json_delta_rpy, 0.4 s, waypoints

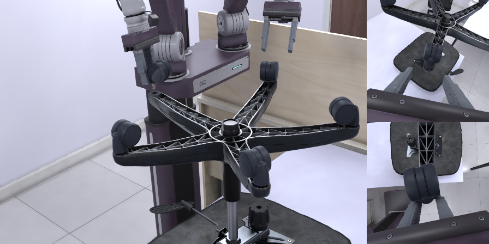R 280 -482 563, 20 -1 -98, 16 -99 4, 31. L 495 -139 601, 25 -59 -77, -92 -40 0, 70. Camera 1377 -1449 1123, -64 63 -44, 73 68 -6

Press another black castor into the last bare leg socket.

{"right": {"position": {"x": 0.2, "y": -0.1, "z": -7.7}, "rotation": {"roll": 0.1, "pitch": 0.2, "yaw": 0.4}, "grip": 0.00}, "left": {"position": {"x": -0.1, "y": 0.2, "z": 0.0}, "rotation": {"roll": 0.0, "pitch": -0.1, "yaw": 0.0}}}
